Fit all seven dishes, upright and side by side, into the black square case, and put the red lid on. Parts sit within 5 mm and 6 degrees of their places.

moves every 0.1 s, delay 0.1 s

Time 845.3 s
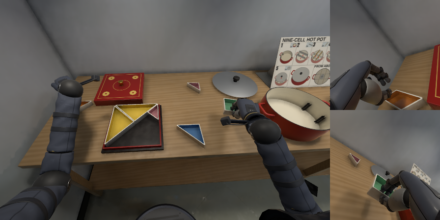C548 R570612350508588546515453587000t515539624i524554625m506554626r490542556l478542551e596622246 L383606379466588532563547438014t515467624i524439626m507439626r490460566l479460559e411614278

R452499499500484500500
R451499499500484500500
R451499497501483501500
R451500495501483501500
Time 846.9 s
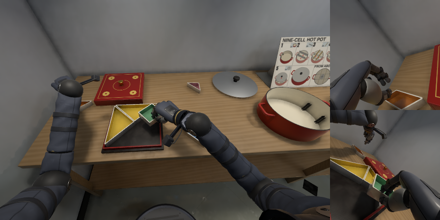C548 R485614342467588533438453563000t515539624i524554625m506554626r490542556l478542551e575624276 L383606379466588532563547438014t515467624i524439626m507439626r490460566l479460559e411614277

R496514500500496501500
R501509500
R501503499
hold
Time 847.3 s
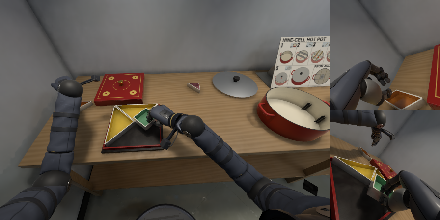C548 R483619342465588531435453560000t514539624i524554625m506554626r490543556l478542551e576625275 L383606379466588532563547438014t515467624i524439626m507439626r490460566l479460559e411614278

R500499500
hold
hold
R500501500501500500500
R499503500501500499500
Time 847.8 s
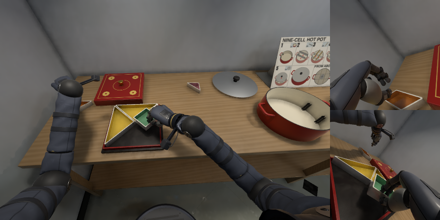C548 R483619342465588532435453559000t514539624i524554625m506554626r490543556l478542551e576625274 L383606379466588532563547438014t515467624i524439626m507439626r490460566l479460559e411614278

R500507500
R500509500
R500508499
R499507500
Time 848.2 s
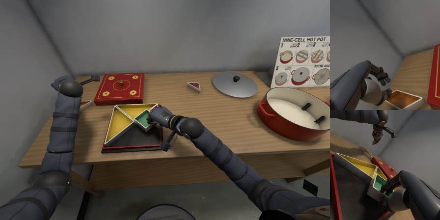C548 R482623342466588532435453559000t514539624i524554625m506554626r490543556l478542551e576625273 L383606379466588532563547438014t515467624i524439626m507439626r490460566l479460559e411614278

R499508500
R499510500
R500510500
R501508500
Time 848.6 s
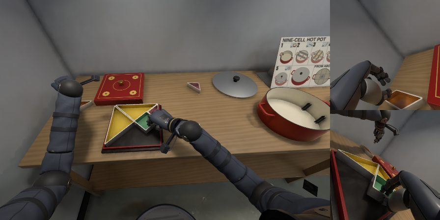C548 R482627342466588532434453559000t514539624i524554625m506554626r490543556l478542551e576626272 L383606379466588532563547438014t515467624i524439626m507439626r490460566l479460559e411614278

R501506502
R501505505
hold
R501500501
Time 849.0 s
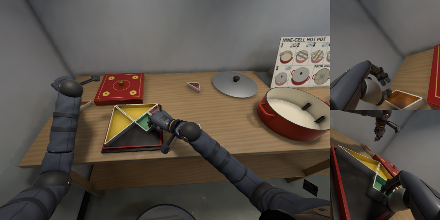C548 R482630344466588532434453559000t514539624i524554625m506554626r490543556l478542551e577626271 L383606379466588532563547438014t515467624i524439626m507439626r490460566l479460559e411614278

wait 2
Rt501510497i499495498m500494497
Rt500503499i500498499m500498499
Rt500499500i500501500m500501500
Rt500498500i500502500m500502500
Rt500497500i500503500m500503500
Rt500496500i500504500m500504500
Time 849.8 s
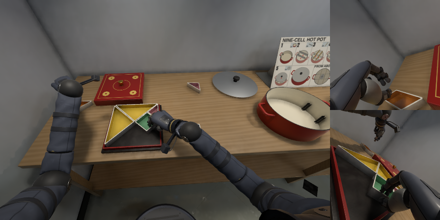C548 R483629344465588532435453559005t514536624i524556625m506557626r490543556l478542551e577626271 L383606379466588532563547438014t515467624i524439626m507439626r490460566l479460559e411614278

Rt500496500i500504500m500505500r500498503l500499504
Rr500498506l500499503
Rt501499500i500502500r500500505l501498506
Rr500500502l500499503
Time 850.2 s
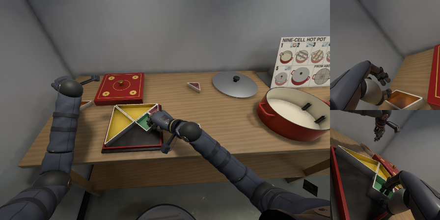C548 R483629344465588532435453559013t514533624i524560625m506561626r490541560l478541554e577626271 L383606379466588532563547438014t515467624i524439626m507439626r490460566l479460559e411614278

R500499500r500500502l500500503
R500491500l500500502
R501481500500501500500r500500502
R505472504500505500500r500500502
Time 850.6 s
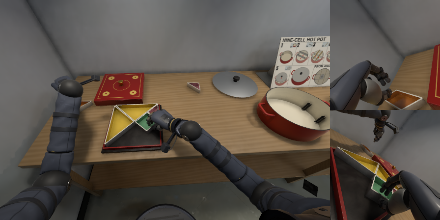C548 R483627344465588532435453559013t515533624i524561625m506562626r490541563l478540558e577625272 L383606379466588532563547438014t515467624i524439626m507439626r490460566l479460559e411614278

R512468510500508499500l501500501
R523475519499511499500r500500502
R532485527499514499500t500495500i500504500m500504499r500499501
R536493531500516499500i500505500r500499501
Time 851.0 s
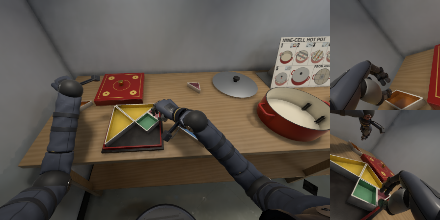C548 R490615350471589536443454568014t515533624i524561625m506562626r490541565l479540559e575624276 L383606379466588532563547438014t515467624i524439626m507439626r490460566l479460559e411614278

R536497533500517500500
R534499534499517500500
R532499534499517499500
R530500536499518499500
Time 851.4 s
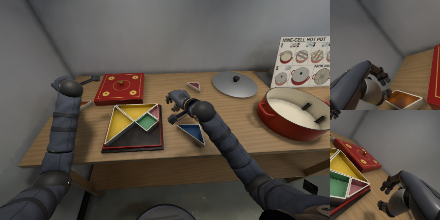C548 R508614367483590541465455582023t515528624i524566625m506565625r490540566l479540559e575623279 L383606379466588532563547438014t515467624i524439626m507439626r490460566l479460559e411614278

R528500537500518499500
R525500537500517499500
R524500538499517499500
R523499540499518500500
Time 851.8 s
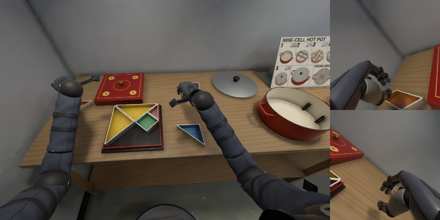C548 R519614382493590543485457589023t515528624i524566625m506565625r490540566l479540559e570622283 L383606379466588532563547438014t515467624i524439626m507439626r490460566l479460559e411614278

R522500541500518500500
R522500542500517499500e485485524
R522500543500517499500e494477529
R522500543500517500500e495474531
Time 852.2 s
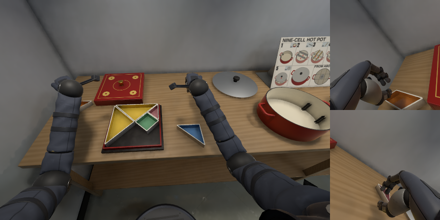C548 R530614400505591542509458590023t515528624i524566625m506565625r490540566l479540559e563617293 L383606379466588532563547438014t515467624i524439626m507439626r490460566l479460559e411614278

R523502543500516500500e496471531
R521506540500514500500e493472527
R519509534500512500500
R510514520500509500500
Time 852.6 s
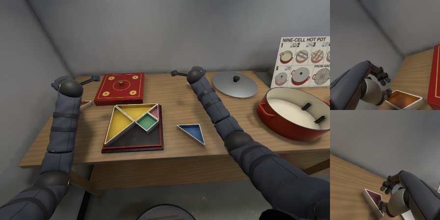C548 R541617420514591538532459586023t515528624i524566625m506566625r490540566l479540559e559602308 L383606379466588532563547438014t515467624i524439626m507439626r490460566l479460559e411614277

R503516508500506500500
R499511502501503500500
hold
R500501499
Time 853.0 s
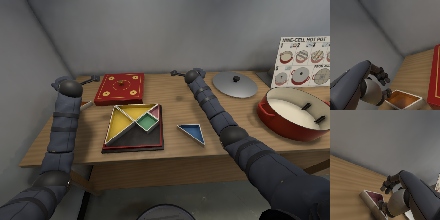C548 R542622422517591537537459583023t515528624i524566625m506566625r490540566l479540559e556601309 L383606379466588532563547438014t515467624i524439626m507439626r490460566l479460559e411614278

hold
R500501500
R500508500
R500516500
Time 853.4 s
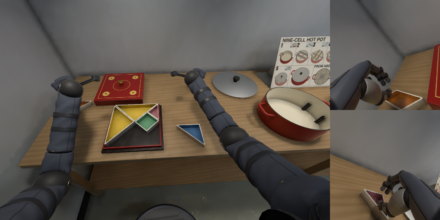C548 R542622422517591538537459583023t515528624i524566625m506566625r490540566l479540559e556602309 L383606379466588532563547438014t515467624i524439626m507439626r490460566l479460559e411614278

R500519500
R500518500
R500515499
R500511499
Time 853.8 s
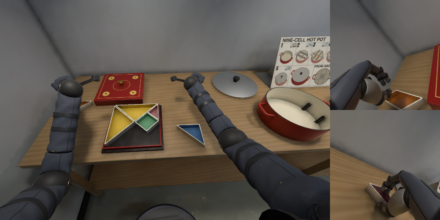C548 R542630422517591537537459583023t515528624i524566625m506566625r490540566l479540559e555603308 L383606379466588532563547438014t515467624i524439626m507439626r490460566l479460559e411614278

hold
R500501500
hold
Rt500505500i500496500m500496500
hold
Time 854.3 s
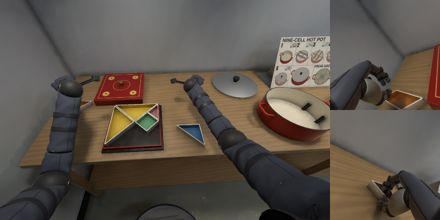C548 R542632422517591537537459583021t515529624i524565625m506565625r490540566l479540559e555604307 L383606379466588532563547438014t515467624i524439626m507439626r490460566l479460559e411614278

Rt500505500i500496500m500496500
Rt500504500i500496500m500496500
Rt500504500i500496500m500496500
Rt500504500i500495500m500496500
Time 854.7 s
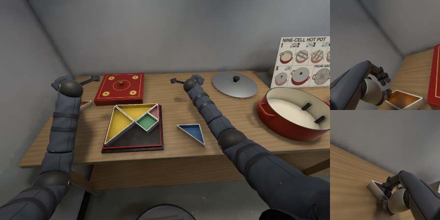C548 R542632422517591538537459583010t515535624i524560625m506559625r490540566l479540559e555604308 L383606379466588532563547438014t515467624i524439626m507439626r490460566l479460559e411614278

Rt500504500i500501500m500496500
Rt500499500m500496501
Rt500499500m500496501
Rm500495500
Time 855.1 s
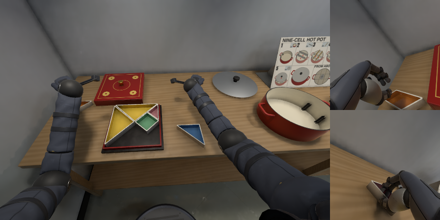C548 R542632422517591538537459583007t515536625i524561625m506555626r490540566l479540559e555604308 L383606379466588532563547438014t515467624i524439626m507439626r490460566l479460559e411614278

Rt500505499i499497500m500499499
Rt501510497i499495499m500498498r500500498l500500498
Rt501513496i499494498m500497497r500500497
Rl500500497
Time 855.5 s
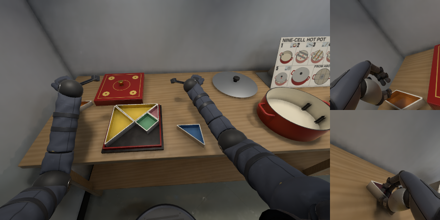C548 R542632422517591537537459583001t516540624i523558625m506553625r490540564l479540558e555604307 L383606379466588532563547438014t515467624i524439626m507439626r490460566l479460559e411614278

R500498500t500509497i499496499m499494497r500500497
R500495500r500500497l501501498
R500490500r500500497l501501498
R501486500r500500497l500501498
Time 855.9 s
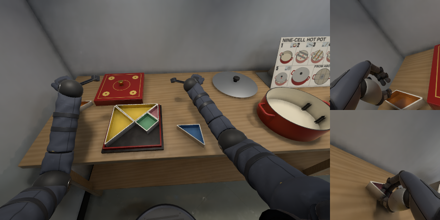C548 R542631422517591537537459583000t515540624i523558625m506553625r490540561l479540555e555603308 L383606379466588532563547438014t515467624i524439626m507439626r490460566l479460559e411614278

R500481500
R500476499r500501497l500500498
R500478499
R500483500r499501498l500501498
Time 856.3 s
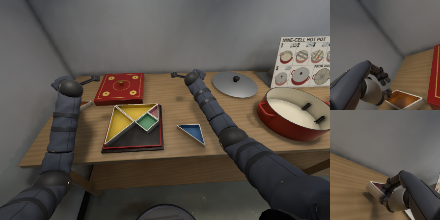C548 R543622422517591538537459583000t515540624i523558625m506553625r491541558l479541553e556602308 L383606379466588532563547438014t515467624i524439626m507439626r490460566l479460559e411614278

R500489500
R500495500
Rr500502499
hold
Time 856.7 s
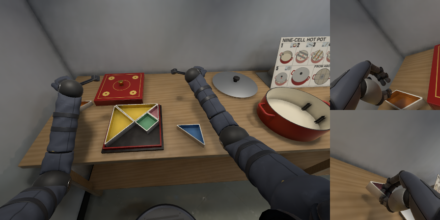C548 R543619422517591537537459583000t515540624i523558625m506553625r490542556l478542551e556601309 L383606379466588532563547438014t515467624i524439626m507439626r490460566l479460559e411614278

hold
R499491499
R497484497
R487483490
R475488482e495504497
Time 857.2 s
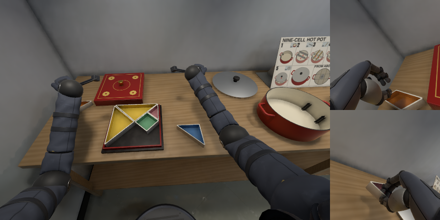C548 R541614421517591538537459583000t515540624i523558625m506553625r490543556l478542551e556600310 L383606379466588532563547438014t515467624i524439626m507439626r490460566l479460559e411614277

R466492476e496505496
R461495472e495506496
R458498469e488508494
R457499468499500500500e482509492
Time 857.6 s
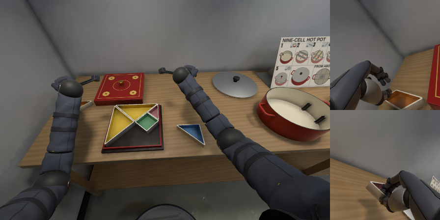C548 R526611410517591538537459583000t515540624i523558625m506553625r490543556l478542551e554603308 L383606379466588532563547438014t515467624i524439626m507439626r490460566l479460559e411614277

R457500467
R459500466499499500500
R461500464499497500500
R463500462499494500500
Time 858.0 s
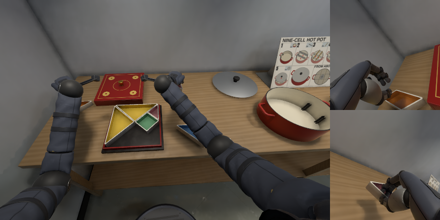C548 R505611393515591537535460585000t515540624i523558625m506553625r490543556l478542551e544609302 L383606379466588532563547438014t515467624i524439626m507439626r490460566l479460559e411614277

R465500461499490500500
R467500459499487501500e499513486
R469500458499485501500e502513487
R471500457498485501500e501512486
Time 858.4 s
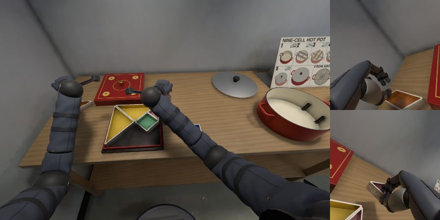C548 R491611377509592539522460589000t515540624i523558625m506553625r490543556l478542551e542613297 L383606379466588532563547438014t515467624i524439626m507439626r490460566l479460559e411614278

R471499457498484501500
R471499457498484501500
R471500456498484501500
R471501456498484501500t499509497e499507491
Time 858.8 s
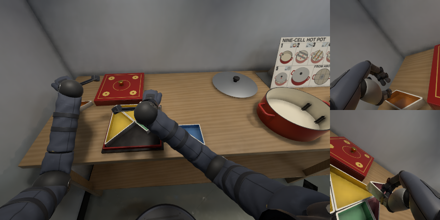C548 R476611355497593537497463593000t515540624i523558625m506553625r490543556l478542551e541620289 L383606379466588532563547438014t515467624i524439626m507439626r490460566l479460559e411614278

R472501458498485501500e504500501
R473503460498486500500e502499501
R477507466498488500500e498503494
R481512472498491501500e499506491
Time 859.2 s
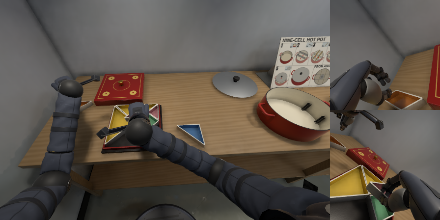C548 R465612339490594534480465591000t514540624i523557625m506553625r490543556l478542551e542620289 L383606379466588532563547438014t515467624i524439626m507439626r490460566l479460559e411614277

R489515484499493500500e505506492
R497515495500495500500e509505494
R501510500
hold
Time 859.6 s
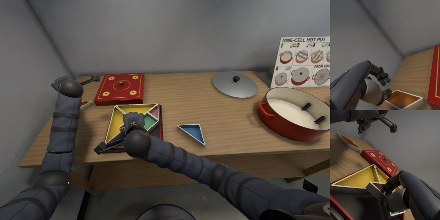C548 R461619333487594532471466589000t514540624i523557625m506553625r490543556l478542551e544623285 L383606379466588532563547438014t515467624i524439626m507439626r490460566l479460559e411614277

R500500500
hold
R500500500499500500500
R500502501498501501500
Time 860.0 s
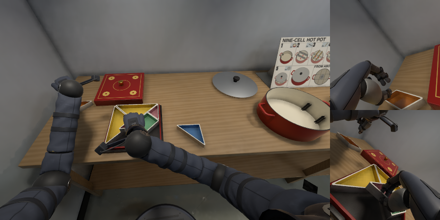C548 R461619333486594532471466590000t514540624i523557625m506553625r490543556l478542551e544623285 L383606379466588532563547438014t515467624i524439626m507439626r490460566l479460559e411614278

R500504501497502502500
R500507500
R500508500
R500508501
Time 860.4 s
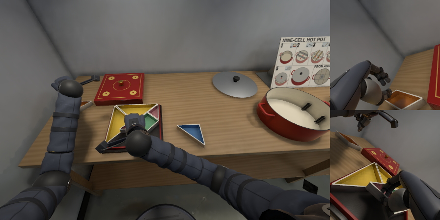C548 R461622334485595529474468591000t514540624i523557625m506553625r490543556l478542551e544624284 L383606379466588532563547438014t515467624i524439626m507439626r490460566l479460559e411614278

R500508501
R500509501
R500509500
R500509500
